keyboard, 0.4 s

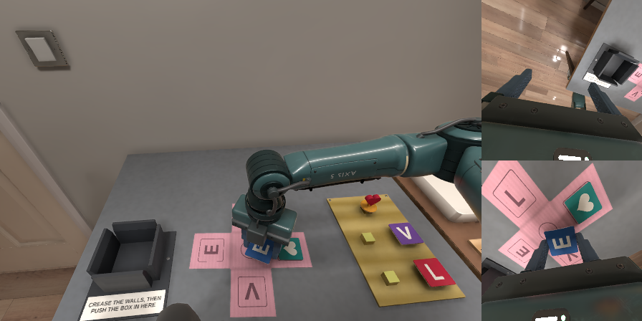R 44 453 253, 1 100 -1, 91 -2 -41, 54. L -449 269 186, 1 100 -1, 97 -1 24, 110. Base. Camera 1303, 0 65 76, 100 0 0

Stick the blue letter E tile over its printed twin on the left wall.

R> a92 f11 w16 q20 x1 L> a1
